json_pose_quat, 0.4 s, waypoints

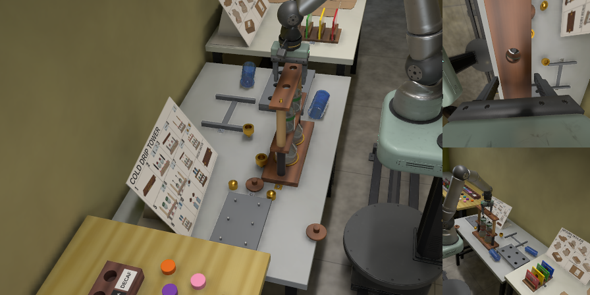R 436 75 322, 0 0 -100, 100 0 0, 77. Camera 178 1348 1217, 28 -69 -67, -95 -30 -8
{"arm": {"position": [0.436, 0.075, 0.322], "rotation": [0.000, 0.706, 0.708, 0.000], "gripper": 0.077}}

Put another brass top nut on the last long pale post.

{"arm": {"position": [0.436, 0.076, 0.328], "rotation": [0.000, 0.705, 0.709, 0.000]}}
